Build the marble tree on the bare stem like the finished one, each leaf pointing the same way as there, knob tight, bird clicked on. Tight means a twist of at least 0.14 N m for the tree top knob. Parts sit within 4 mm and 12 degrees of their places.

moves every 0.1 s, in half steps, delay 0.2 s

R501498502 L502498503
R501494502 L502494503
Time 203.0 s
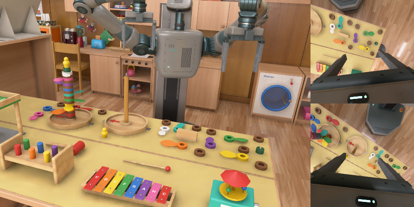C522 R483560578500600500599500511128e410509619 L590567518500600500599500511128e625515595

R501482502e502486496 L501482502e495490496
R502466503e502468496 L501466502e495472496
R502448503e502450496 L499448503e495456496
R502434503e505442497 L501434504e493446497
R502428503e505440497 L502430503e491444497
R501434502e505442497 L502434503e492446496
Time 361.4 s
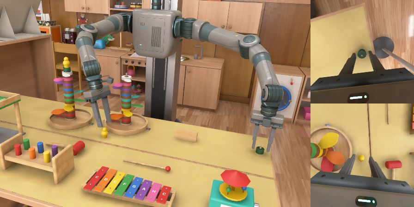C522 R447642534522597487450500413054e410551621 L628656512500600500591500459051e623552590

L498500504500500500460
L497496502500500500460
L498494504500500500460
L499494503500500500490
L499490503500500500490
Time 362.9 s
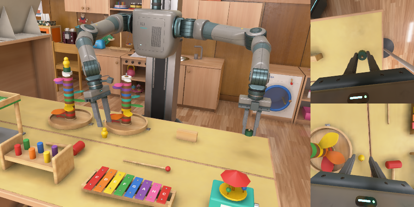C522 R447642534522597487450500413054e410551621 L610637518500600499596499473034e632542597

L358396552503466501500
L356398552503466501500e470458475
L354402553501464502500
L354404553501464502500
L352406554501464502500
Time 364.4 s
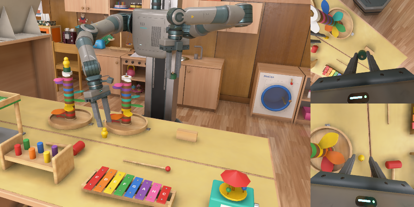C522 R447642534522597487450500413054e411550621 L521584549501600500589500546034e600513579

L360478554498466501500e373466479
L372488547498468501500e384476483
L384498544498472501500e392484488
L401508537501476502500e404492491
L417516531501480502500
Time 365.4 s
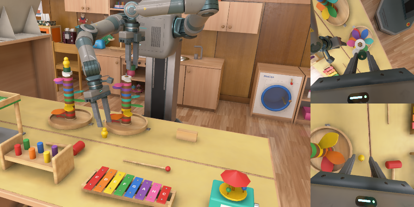C522 R447642534522597487450500413054e411550621 L475581565500600500564500577034e559503573

hold
hold
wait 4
L498498504
L495498506
L491498508
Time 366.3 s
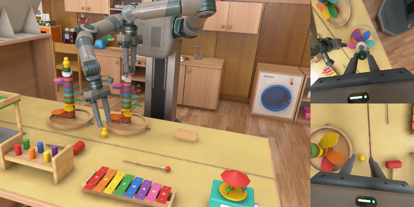C522 R447642534522597487450500413054e411550621 L473585566500600500563500578034e557504572

L490498510
L488500511
L488500511
L490500510
L490500510
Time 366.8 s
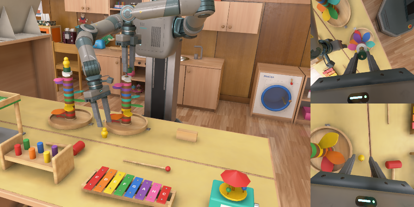C522 R447642534522597487450500413054e411550621 L471585567500600500563500578034e555504572

L491502508
L493504507
L495506506
L496510505
L496512505
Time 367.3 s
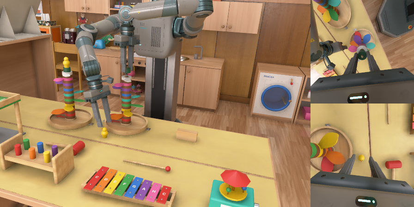C522 R447642534522597487450500413054e411550621 L470586568500600500563500578034e554505572

L498512504
L499498503
hold
hold
hold
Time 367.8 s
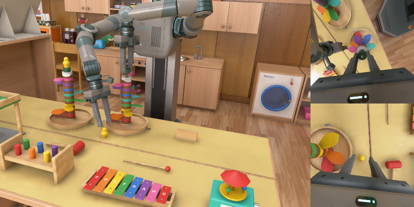C522 R447642534522597487450500413054e411550621 L469586568500600499563500578034e553505572

hold
hold
L498500504
L498502504
L498506504
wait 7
L501504504
L502506503
L501506502
L498504501
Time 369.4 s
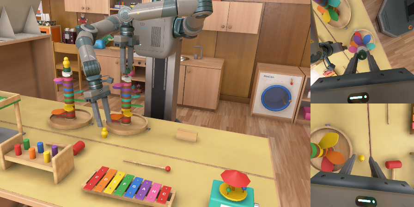C522 R447642534522597487450500413054e411551621 L469586569500600500563500578034e553505572

hold
L498506501
hold
L497506502
L495504503
L496506505
hold
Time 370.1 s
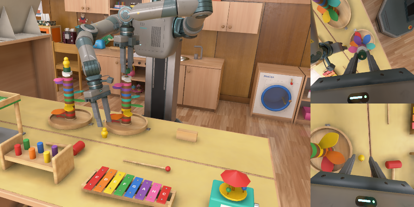C522 R447642534522597487450500413054e411551621 L469586569500600500563500578034e553505572

L499504506
L500504507
L503504508
hold
L502504503
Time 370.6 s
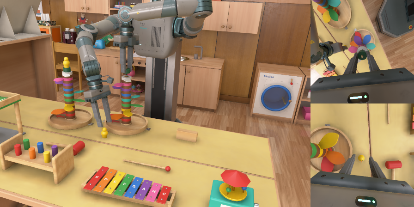C522 R447642534522597487450500413054e411551621 L469586569500600499563500578034e553505572

L501500502
L500502500
L500504500
L498504501
L499506503
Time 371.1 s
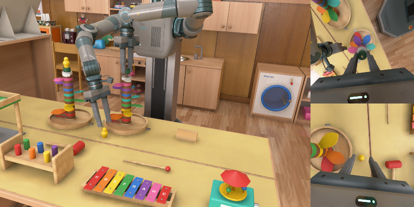C522 R447642534522597487450500413054e411550621 L469587569500600500563500578034e553506572

L499506503
L499506503
L501506502
L501506502
L501508502
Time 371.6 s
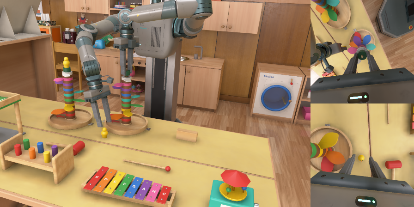C522 R447642534522597487450500413054e411550621 L469589569500600500563500578034e553506571

hold
L501510502
hold
L501508502
L501506502
hold
L501506502502500499500
L501498502500500500500
hold
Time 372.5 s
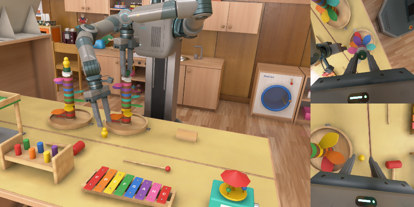C522 R447642534522597487450500413054e411551621 L469589569500600500563500578034e553507571

hold
hold
hold
L498500501500524500500
L498500501500550500500
L498500501500588500500
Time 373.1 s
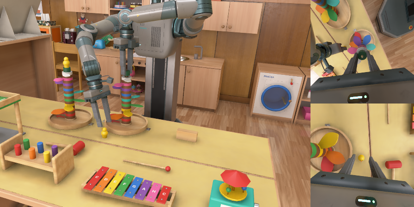C522 R447642534522597487450500413054e411550621 L469589569500600500565500576034e553507571

L498500501500618500500e497526492
L498500501500636500500
L498500501500646500500
L498500501500648500500e497528492
L497500502500650500500
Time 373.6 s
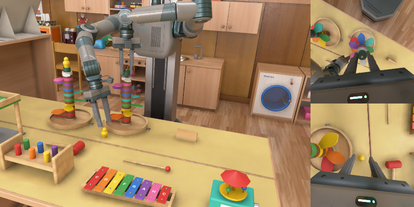C522 R447642534522597487450500413054e411550621 L469589569500600500598500519034e553510570

L497500502500650500500
L497500502500650500500e495526493
L498500504500650500500
L498500504500650500500
L498500504500650500500e494526495
